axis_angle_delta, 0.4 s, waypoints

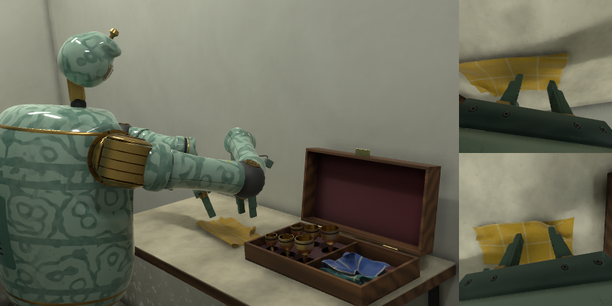R 557 -35 62, 2 -2 -100, -5 -100 1, 48. L 490 61 64, 31 -5 -95, 45 89 10, 47. Base. Camera -420 -1295 586, 58 79 -21, 79 -61 -8

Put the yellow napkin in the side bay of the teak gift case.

right position: -0.4 2.6 -1.7; rotation: 0.08 -0.05 -1.00 5.8
left position: -0.9 -4.1 -1.5; rotation: -0.32 -0.07 0.95 15.9
base: 0.0 0.0 0.0
